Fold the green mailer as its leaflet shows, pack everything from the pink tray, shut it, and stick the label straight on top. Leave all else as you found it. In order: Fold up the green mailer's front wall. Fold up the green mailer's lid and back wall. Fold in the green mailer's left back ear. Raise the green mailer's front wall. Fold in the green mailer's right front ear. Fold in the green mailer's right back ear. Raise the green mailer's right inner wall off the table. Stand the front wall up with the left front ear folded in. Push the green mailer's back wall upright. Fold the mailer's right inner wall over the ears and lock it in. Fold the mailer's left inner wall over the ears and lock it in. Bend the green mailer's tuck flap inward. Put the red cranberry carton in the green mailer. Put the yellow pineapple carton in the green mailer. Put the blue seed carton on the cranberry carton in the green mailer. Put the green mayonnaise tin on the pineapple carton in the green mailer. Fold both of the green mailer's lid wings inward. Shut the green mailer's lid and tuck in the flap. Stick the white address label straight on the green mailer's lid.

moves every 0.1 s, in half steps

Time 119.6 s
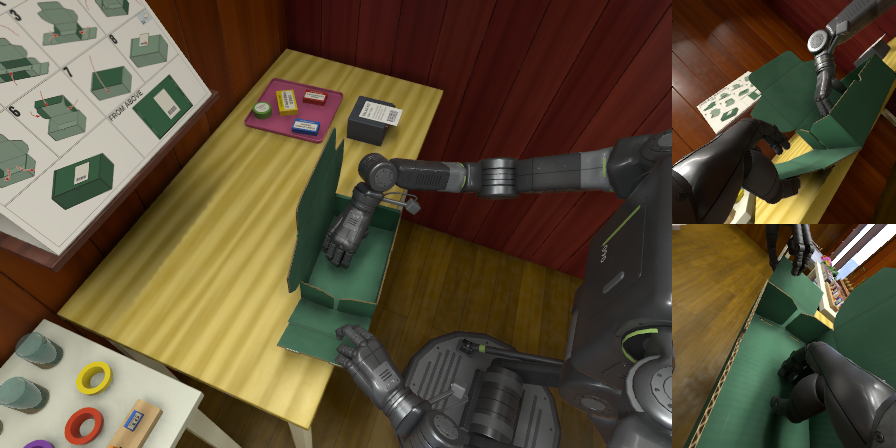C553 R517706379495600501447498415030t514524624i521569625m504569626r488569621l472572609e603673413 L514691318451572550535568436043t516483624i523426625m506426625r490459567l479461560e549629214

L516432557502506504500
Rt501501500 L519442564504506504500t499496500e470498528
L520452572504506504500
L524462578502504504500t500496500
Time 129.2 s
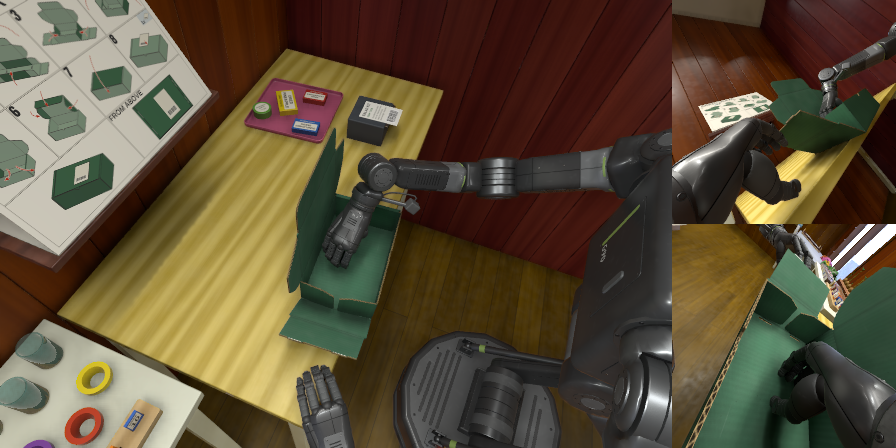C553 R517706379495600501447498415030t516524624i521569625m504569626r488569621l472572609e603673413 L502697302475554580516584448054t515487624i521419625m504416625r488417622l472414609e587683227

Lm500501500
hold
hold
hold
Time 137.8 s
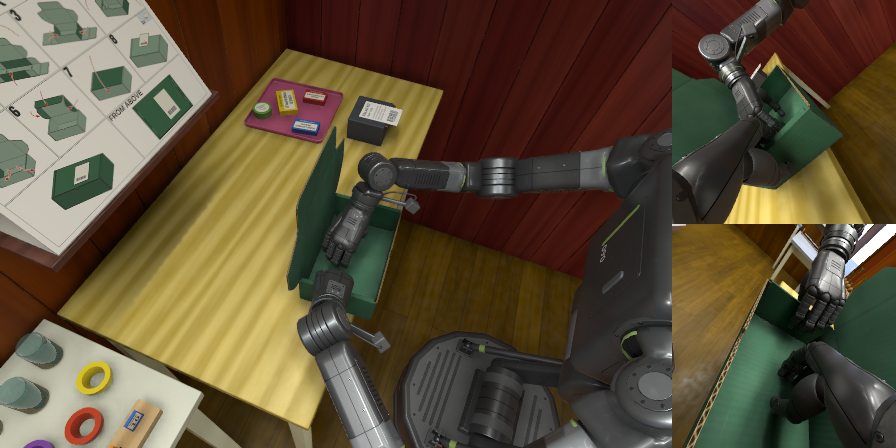C553 R517706379495600501447498415030t515524624i521569625m504569626r488569621l472572609e603673413 L507700348485597521467515407005t517460625i521441623m505440624r488440621l473438609e538663248

L504492506502500500500t501471486i499507498
L506496506501500510500t500476490i500504499m500502499
L508500507502502524500t500479492i500502500m500501500r500503499
L509504507503504532500t499482493i500501500
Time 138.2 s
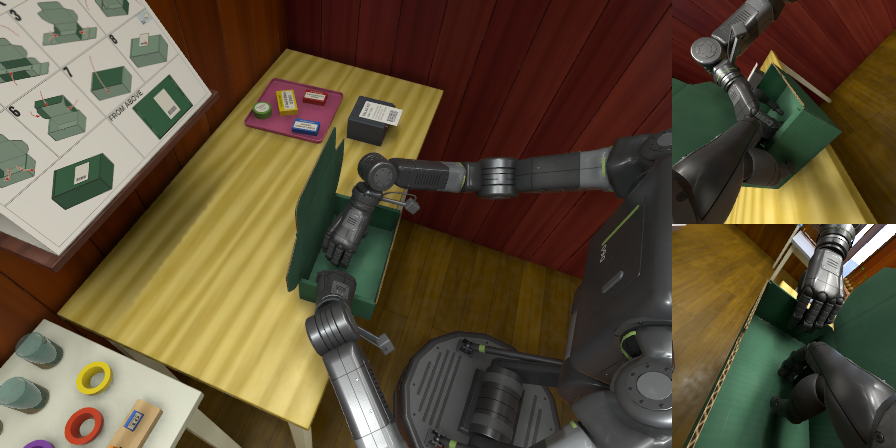C553 R517706379495600501447498415030t515524624i521571626m504569626r488569621l472572609e604673413 L507701348475594521464511407006t517461625i521440624m504440624r487440621l472439609e539663247

Ri500501500 L512506505505504535500t499483494i499500500r500502499
L514510503505506535500t499485495m500500499
R506520502 L514514503507506535500t499486495l501500500
R504504502i499500500 L512514505506506525500t499487495i501500500
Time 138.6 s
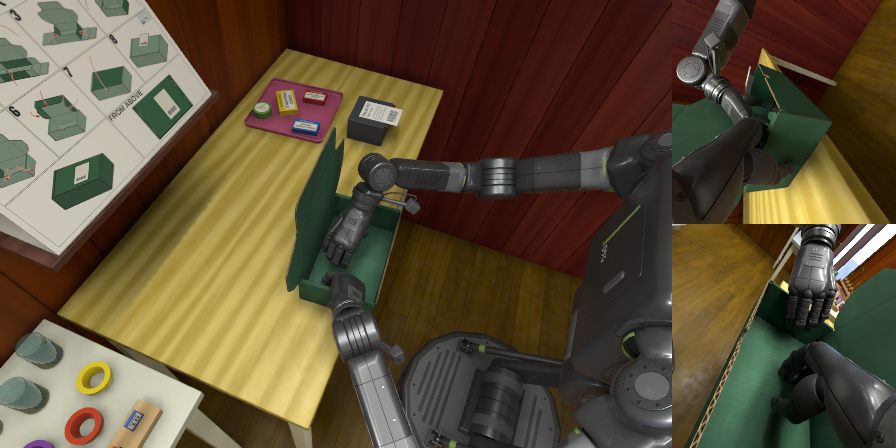C553 R517707379495600501447498415030t514524624i521571626m504569626r488569621l472572609e604673413 L507702347454585526459506409006t516461625i520440624m504440623r487441620l473440609e542664242

R504484502t501502501i499499500 Ll500498500
R502464502i500499500 L506512504504506500500t500488496m500500501l500499500
R502448502t501500500 L504514498508508499500t500490497m500501500r500502500
R502460500 L504520494t500491497i500503499
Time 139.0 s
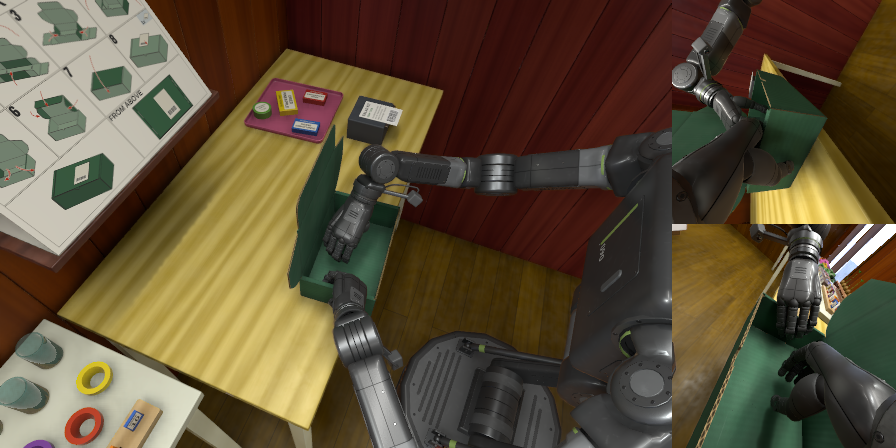C553 R517700380495600500447497415029t515526625i521570626m504569626r488569621l472572609e603671414 L508702349453582533455510411006t516458624i521437625m504438624r487439621l472438609e543665240

Ri500499500 L504530496502502500500m500502499
Rt500499500 L504532496t501492497r501504499
Lt501489496m500501500r501501500
L504530496
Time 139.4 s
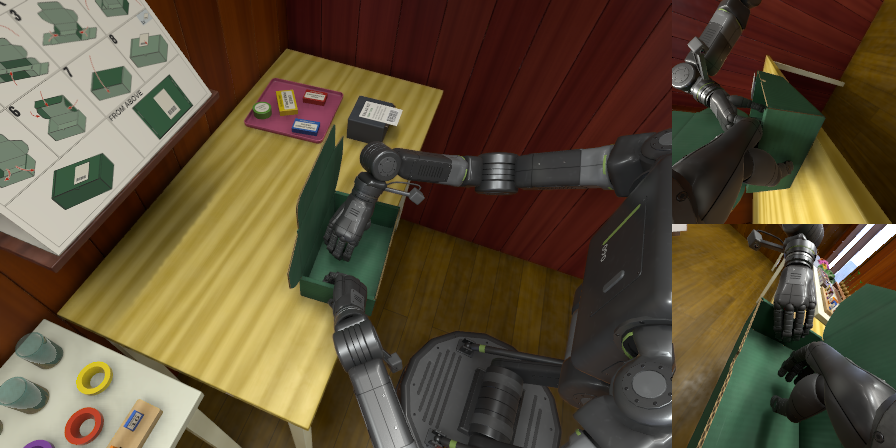C553 R517699379495600500447497415029t515525625i521569626m504569626r488569621l472572609e603671415 L508702349453581534455511411005t515458624i521437624m504438624r487439622l472438609e544665240

hold
Lt501490497i500502500m500501500
Lt501492498
Lt501494498i500501500m500500501
L504536496t501495499i500501500
L504546498t501496499r500501500
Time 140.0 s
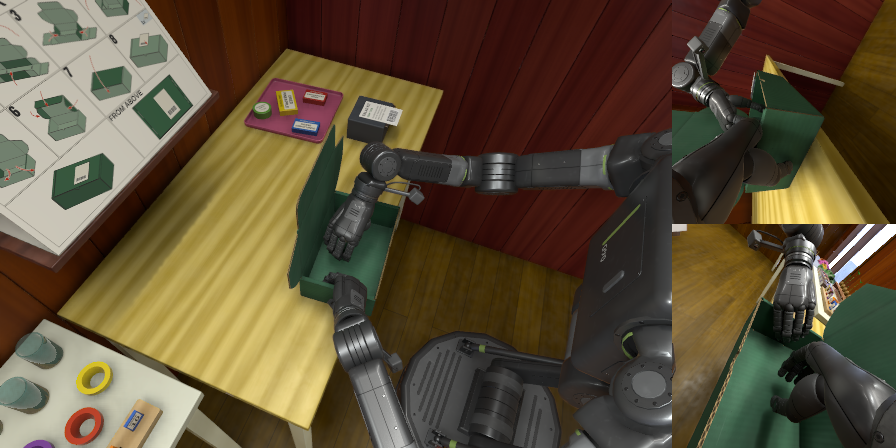C553 R517699379495600500447497415029t515525625i521569626m504569626r488569621l472572609e603671415 L508703349453581534456512411006t514458624i521436625m504437625r488439622l472438609e544665240

L504548496i500501500
L502548496t502496499
L502556496i500500499l501501500
L502562496t503497499
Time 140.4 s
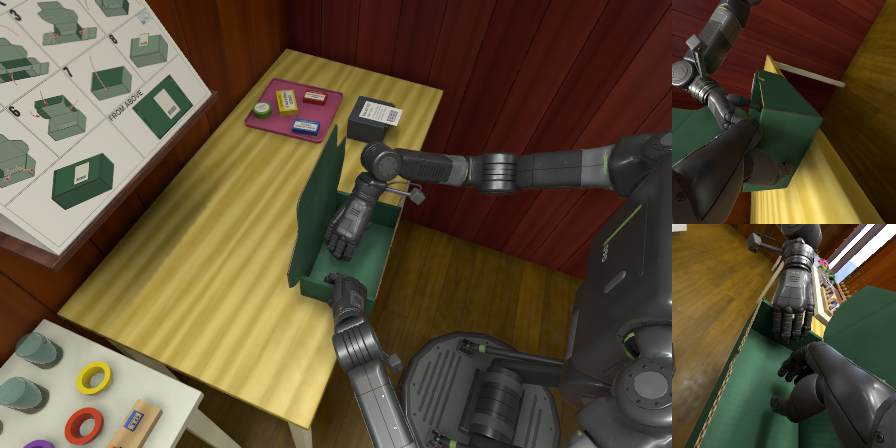C553 R518698379495600500447497415029t515525625i521569626m504569626r488569621l472572609e603671415 L508704349454582535456513411006t512458624i521437625m504437625r487438622l472437609e544666240

L502568496m500500499
L502572496i500500501
L502572494
L496502504500500500500
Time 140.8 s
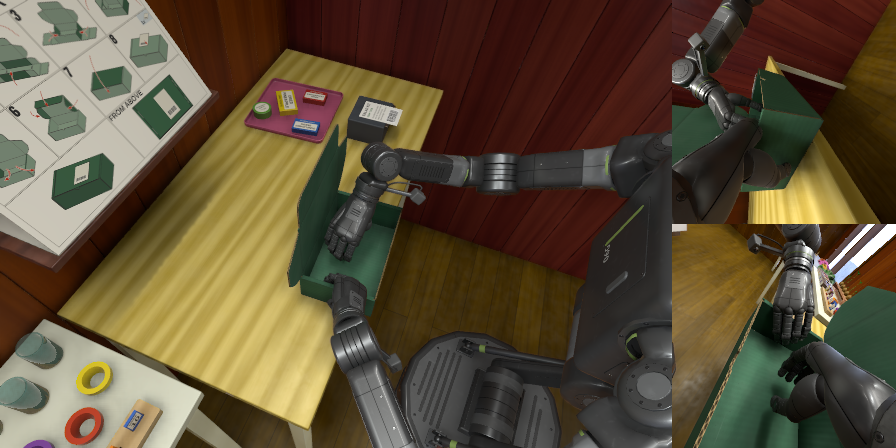C553 R518699379495600500447497415029t515525625i521569626m504569626r488569621l472572609e602671414 L508704349456583535456514411008t511459624i521436625m504437624r487438622l471437610e544666241

R496502504 Lm500500501
hold
Lt502496499r500502499
hold
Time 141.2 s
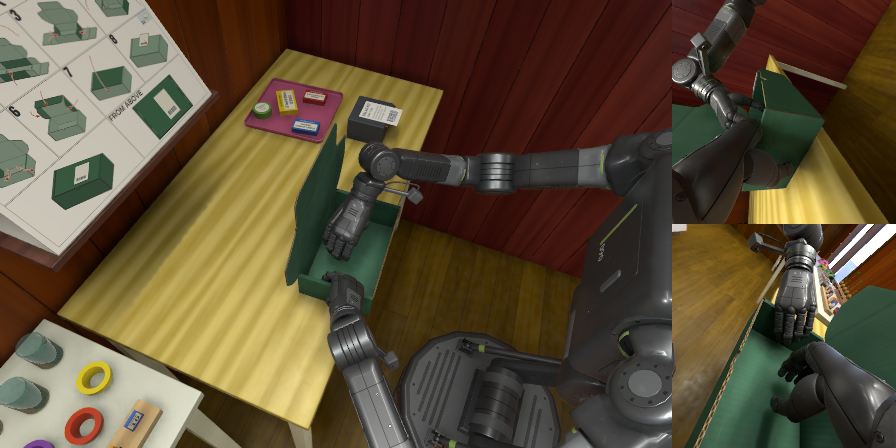C553 R517699380495600500447497415029t515525625i521569626m504569626r488569621l472572609e603671415 L507704350456582535456515411008t513459624i521436625m504437625r487438622l472437610e544666241

Re500494506 Lt501496499
Re500478524
Re501462542
Re498454548
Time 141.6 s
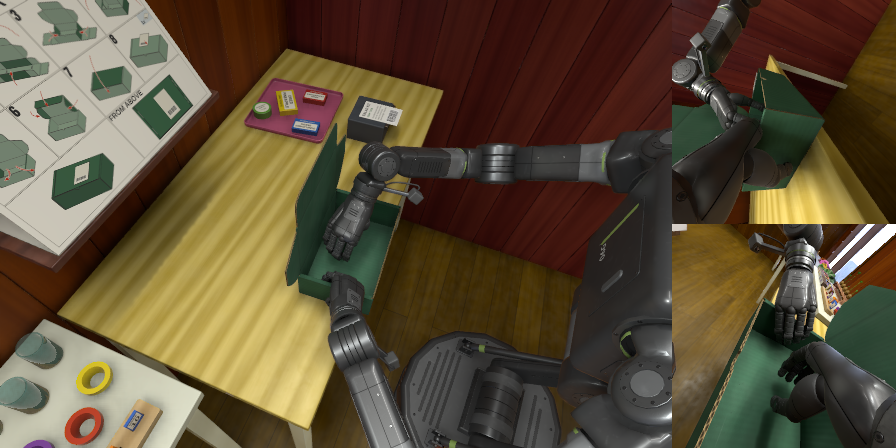C553 R517699379495600500447498415029t515525625i521569626m504569626r488569621l472572609e603667419 L507704350455582535456514411008t512459624i521436625m504437625r487438622l472437610e544666241

R502498500e498452546
Re497448540
R502498500e495446536
Re493444532
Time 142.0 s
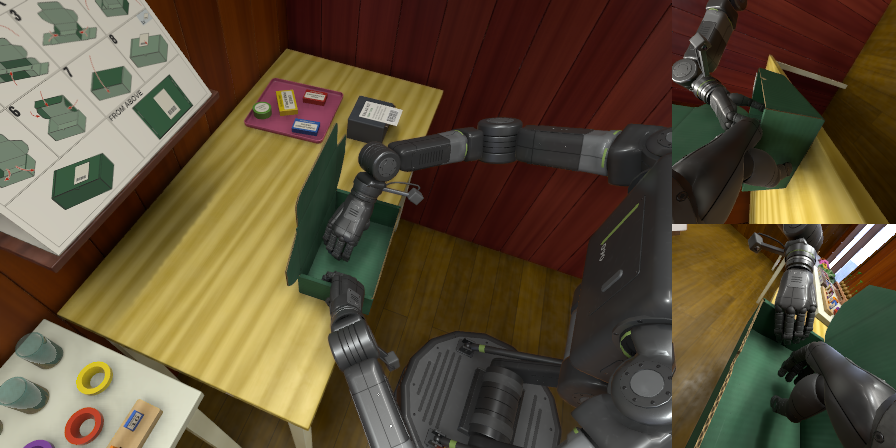C553 R517699379495600500447498415029t515525625i521569626m504569626r488569621l472572609e602656428 L507704350455582535456514411008t512459624i521436625m504437625r487438622l472437610e544666241

Re492446527
Re490444523
Re489444517
Re489442513 L504506496
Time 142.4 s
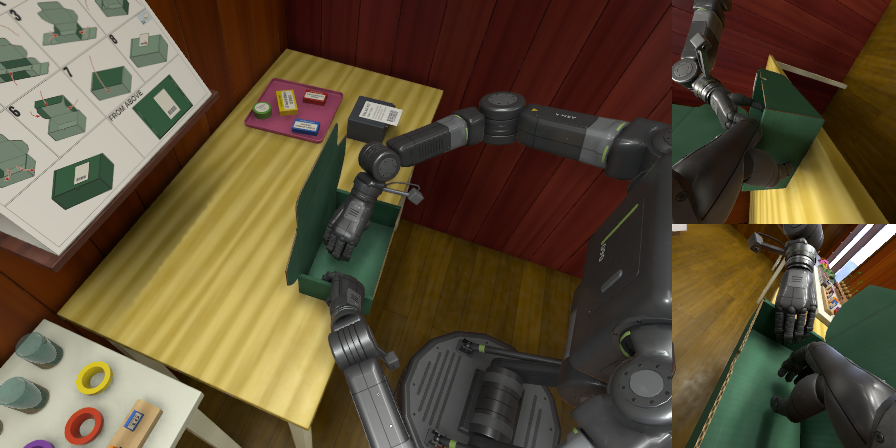C553 R517699379495600500447497415029t515525625i521569626m504569626r488569621l472572609e600644433 L507704350455582535456514411008t512459624i521436625m504437625r487438622l472437610e544666241

Re487442509
Re490456505
hold
hold
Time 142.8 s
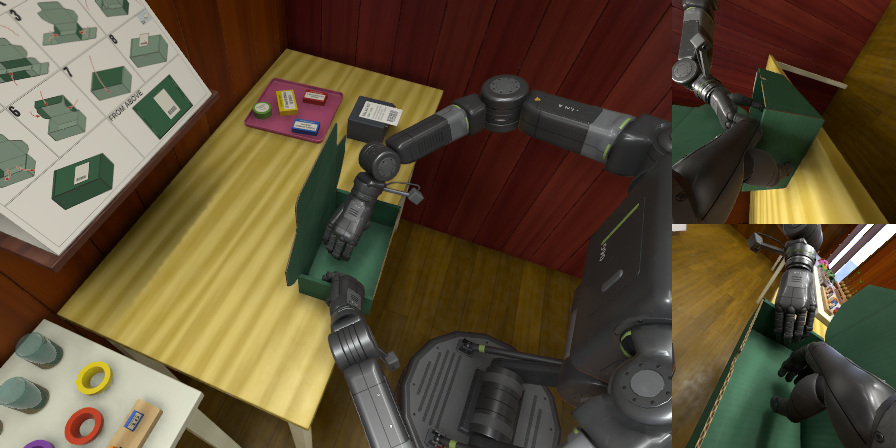C553 R517699379495600500447497415029t515525625i521569626m504569626r488569621l472572609e598636434 L507704350455582535456515411008t512459624i521436625m504437625r487438622l472437610e544666241

R502460500 L506508504488496505500
R502420500t500494500i500506500m500506500r500506500l500505500e501456512 L505508508475490510500t501489497i500503499m500502499l499502500
R502398502e499444512 L507510513469488514500t502479492i500508497m500504498r501503499
R502404502l500504500e501448508 L505510512471488514500t504472486i499515495m500508497r501505498
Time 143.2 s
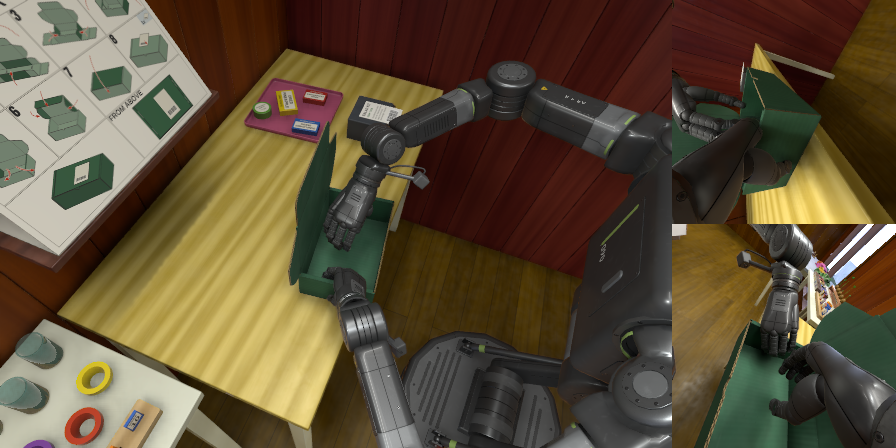C553 R517684379495600500447497415039t514520625i521574626m504574626r488575621l473576609e598629436 L507703351449584520461499408005t513455623i521435625m504437625r488438622l472439610e542667246

R498402504498504502500e503450508 L502512506481490511500t503473486i499516494m500508496l501500500
R493400508498508504500 Li499517494m500509496l501500500
R484408519495518508500 L500512496494498504500t502475487
R474410526491528513500 L496512498l500501499
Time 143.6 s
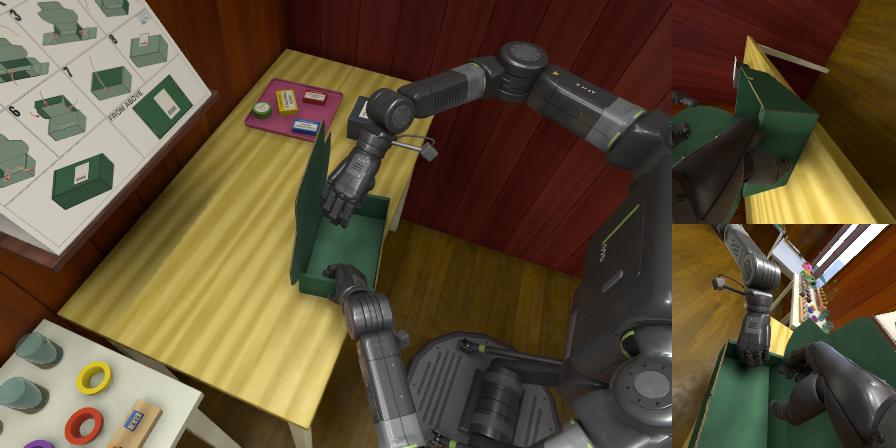C553 R515664382491600498440493420041t514519625i521575626m504575626r488575621l473577609e600619438 L507703352447584516463494407004t513455623i520435625m503437625r488439621l473439610e541667249

R469422534489534517500 L482512505t501475487r500503499
R469424536489536517500e523464516 L459510511496496504500
R467428534491534517500e521460512 L432510521496494504500
R467428534491534517500 L414510525496492504500
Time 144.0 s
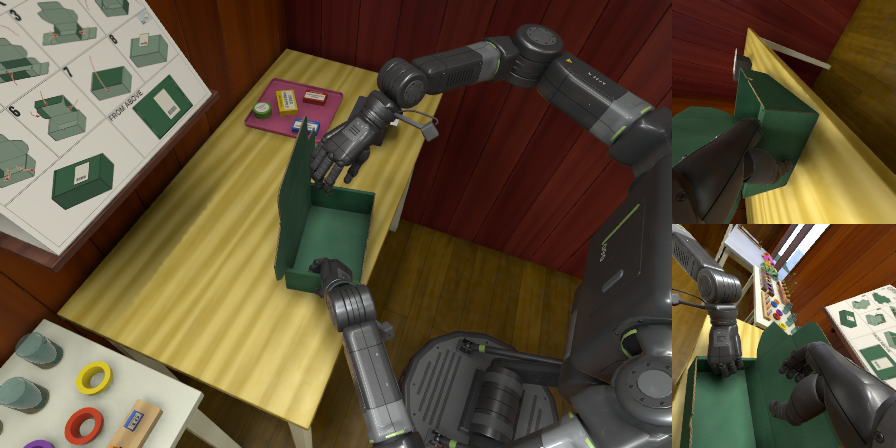C553 R508651388479598494425481436041t514519625i521575626m504575626r488575621l473577609e604612441 L500703355447584515464494407004t513455623i520435625m503437625r488439621l473440609e538667254

R467430532491534517500 L422510524
R467430532491536517500 L443510516498496506500
R468428530490536519500 L469510506t500475487m501508497
R466430527488536519500 L488510499
